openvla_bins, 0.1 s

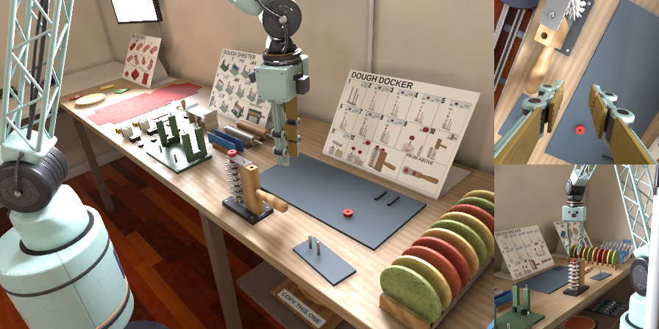R 106 -33 989, 11 86 50, 54 -48 70, 40. Camera 672, -13 -86 -50

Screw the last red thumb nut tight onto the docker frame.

141 137 128 125 104 114 59
